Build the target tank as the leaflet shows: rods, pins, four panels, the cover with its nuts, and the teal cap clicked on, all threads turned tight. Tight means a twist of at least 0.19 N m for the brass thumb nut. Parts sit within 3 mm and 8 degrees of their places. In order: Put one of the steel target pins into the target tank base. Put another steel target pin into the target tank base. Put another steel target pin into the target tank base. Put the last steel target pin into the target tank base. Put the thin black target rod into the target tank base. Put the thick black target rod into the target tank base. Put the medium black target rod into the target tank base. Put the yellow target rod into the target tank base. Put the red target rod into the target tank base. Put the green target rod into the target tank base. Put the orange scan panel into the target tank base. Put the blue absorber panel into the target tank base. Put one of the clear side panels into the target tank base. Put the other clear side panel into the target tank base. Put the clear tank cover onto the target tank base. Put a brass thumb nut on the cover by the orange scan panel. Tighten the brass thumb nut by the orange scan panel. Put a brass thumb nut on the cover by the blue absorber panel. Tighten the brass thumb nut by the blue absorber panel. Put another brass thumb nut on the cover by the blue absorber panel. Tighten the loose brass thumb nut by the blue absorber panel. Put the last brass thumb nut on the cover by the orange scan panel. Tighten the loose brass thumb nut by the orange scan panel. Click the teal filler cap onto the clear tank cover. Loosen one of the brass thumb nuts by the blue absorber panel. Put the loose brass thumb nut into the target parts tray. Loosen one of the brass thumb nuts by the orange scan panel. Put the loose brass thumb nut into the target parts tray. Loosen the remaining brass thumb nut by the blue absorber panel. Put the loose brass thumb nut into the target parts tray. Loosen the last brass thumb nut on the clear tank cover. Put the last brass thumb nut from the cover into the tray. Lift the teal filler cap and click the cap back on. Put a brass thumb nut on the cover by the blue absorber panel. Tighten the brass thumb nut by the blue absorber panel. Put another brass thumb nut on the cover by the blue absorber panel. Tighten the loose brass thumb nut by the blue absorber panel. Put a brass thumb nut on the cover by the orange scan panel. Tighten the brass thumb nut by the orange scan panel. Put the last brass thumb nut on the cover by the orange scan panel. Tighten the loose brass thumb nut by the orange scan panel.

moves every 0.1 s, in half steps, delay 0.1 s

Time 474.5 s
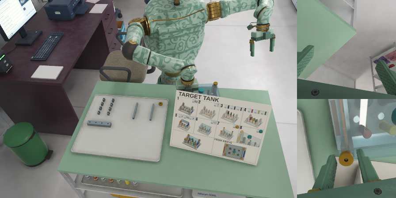C547 R532741468498600500600502497036e466666487 L644710520511592463596500528110e664675607

R500498500500590500500
R500498500501580498500e510470507
R500500500501564498500
R499500502502546501500
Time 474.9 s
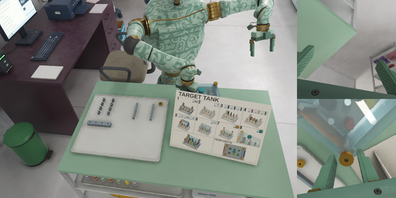C547 R532741468499600500578501437036e468660488 L644710520511592463596500528110e664675607

R499498502500528500500
R500498500500512500500
hold
hold
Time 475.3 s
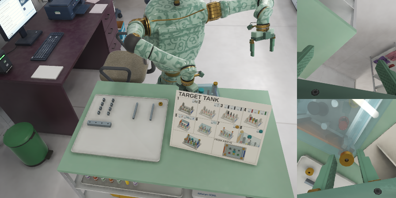C547 R532741468499600501565501424036e469657489 L644710520511592462596500528110e664675607

R499500502500498500464
hold
hold
hold
R499498502500478500500
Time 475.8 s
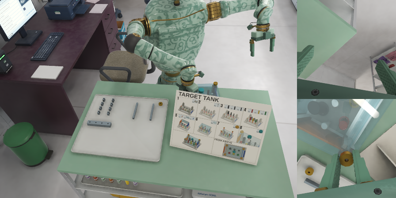C547 R532741468499600501566502425022e469658489 L644710520511592463596500528110e664675607

R498498499498438499500
R498498499498408499500
R498498499498400499500
R498498499501400498500
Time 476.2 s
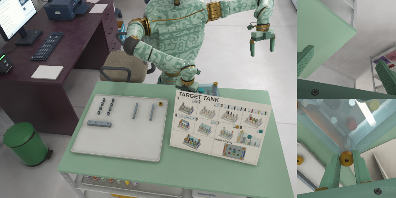C547 R532741468498600500590502457022e467661488 L644710520510592463596500528110e664675607

R498498499501400498500
R498498499498400499500
R501498498498398499500
R501498498499400497500
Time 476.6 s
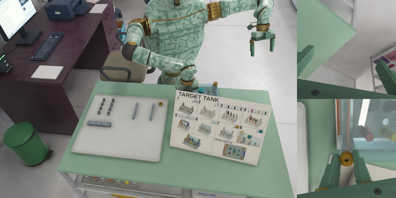C547 R532741468498600501595502530022e465668487 L644710520510592462596500528110e664675607

R501498498499400497500
R500498500499400497500
R500498500501400498500
R500498500500400500500
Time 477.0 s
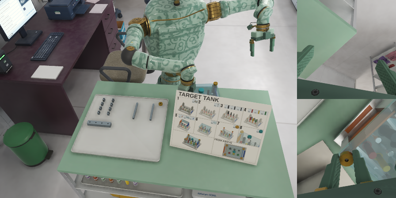C547 R532741468498600500549500587022e463674486 L644710520510592462596500528110e664675607

R502498501498400499500
R502498501499404497500
R502498501499412497500
R502498501500424500500
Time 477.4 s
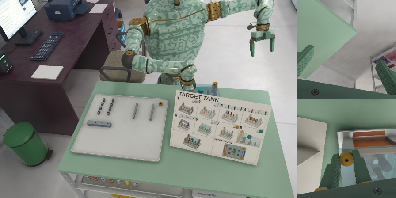C547 R532741468498600501477499597022e463680486 L644710520511592463596500528110e664675607

R501498503500438500500
R501498503499458497500
hold
R501498503500496500500
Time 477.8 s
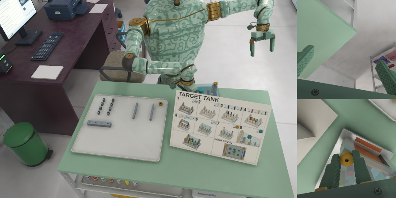C547 R532741468498600501436499577022e462684486 L644710520511592463596500528110e664675607

hold
hold
R501498503500500500514
hold
hold
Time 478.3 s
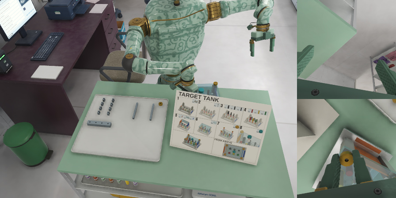C547 R532741468498600500434499575029e463684486 L644710520511592463596500528110e664675607

hold
R498500499500524500500
R499498502500566500500
R499498502500596500500
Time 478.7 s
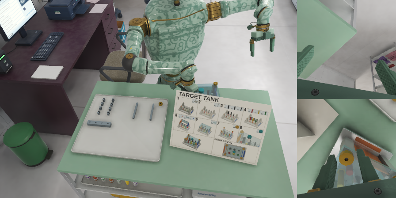C547 R532741468498600500439499580036e463683486 L644710520511592463596500528110e664675607

R499500502500604500500
R500498500500608500500
R500498500502606501500
R500498500502606501500
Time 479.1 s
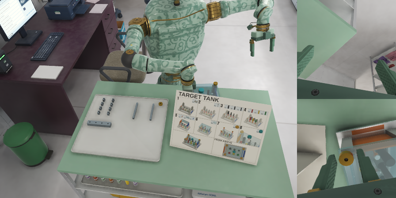C547 R532741468499600500510500599036e463677486 L644710520511592463596500528110e664675607

R499498502500606500500
R499498502500606500500
R499500502500606500500
R500500500500606500500
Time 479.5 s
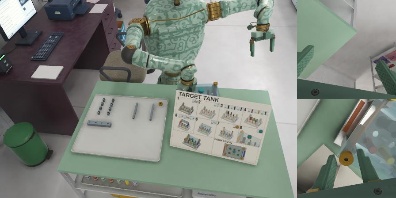C547 R532741468498600500578501562036e464671486 L644710520511592463596500528110e664675607

R502498501500606500500
R501498503502604501500
R499498502502600501500
R500498500500592500500
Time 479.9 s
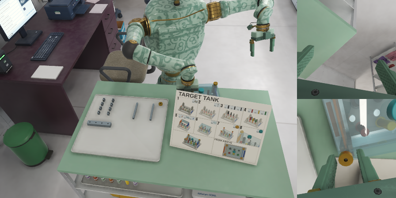C547 R532741468498600501599502488036e466664487 L644710520511592463596500528110e664675607

R500500500500580500500
R499500502500564500500
R499498502500546500500
R499498502500526500500
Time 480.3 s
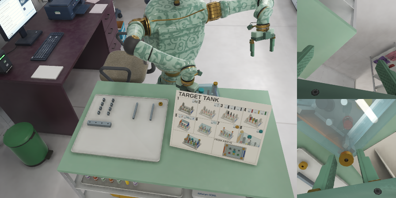C547 R532741468498600501574502433036e468659488 L644710520511592463596500528110e664675607

hold
R500500500500502500500
hold
R499500502500500500464
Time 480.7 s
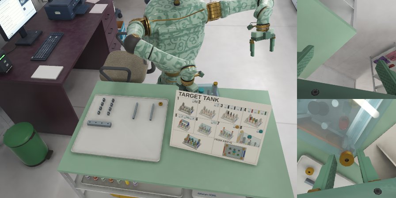C547 R532741468498600501566502425036e469658489 L644710520511592463596500528110e664675607

hold
hold
hold
R500498500500476500500e498500499
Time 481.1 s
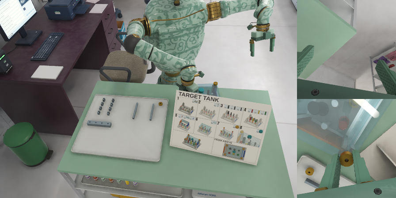C547 R532741468498600501566502424022e469658489 L644710520511592463596500528110e664675607

R498498499498436499500
R498496499498410499500
R498496499500400500500
R498496499501400498500
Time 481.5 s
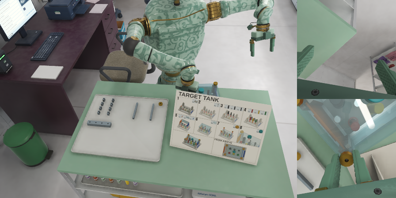C547 R532741468498600501594502465022e467661488 L644710520510592463596500528110e664675607

R498496499499400497500
R499496497498400499500
R499496497498400499500
R501496498499398497500
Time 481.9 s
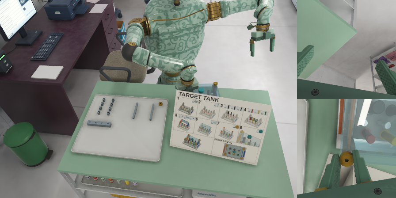C547 R532741468498600501592502538022e465668487 L644710520510592462596500528110e664675607

R501496498499398497500
R501496498499400497500
R500496500498400499500
R502496501498400499500
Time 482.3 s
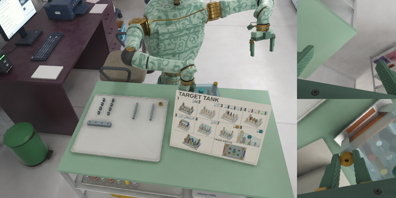C547 R532741468498600501540500591022e463674486 L644710520510592462596500528110e664675607

R502496501501398498500
R502496501501404498500
R502496501499412497500
R502496501499426497500
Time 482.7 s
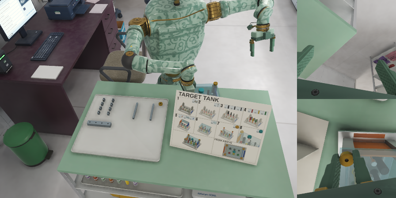C547 R532741468498600501469499595022e463680486 L644710520511592463596500528110e664675607

R501496503500438500500
R501496503500458500500
hold
R501498503500496500500
